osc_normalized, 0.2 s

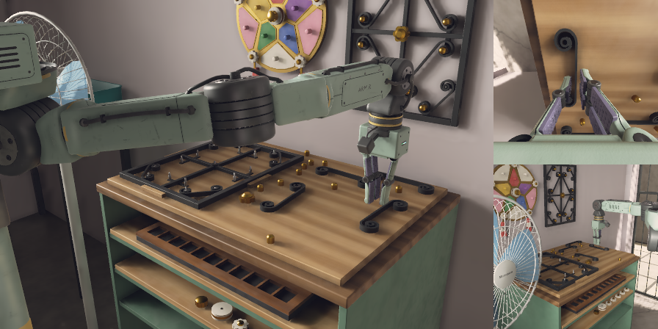R 763 -365 63, 0 0 -100, 2 100 0, 14. Base. Camera -83 -759 477, 70 62 -36, 66 -75 -2

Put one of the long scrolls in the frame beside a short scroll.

[0.002, 0.001, -0.010, 0.000, 0.000, 0.000, 0.77, 0.000, 0.000, 0.000]
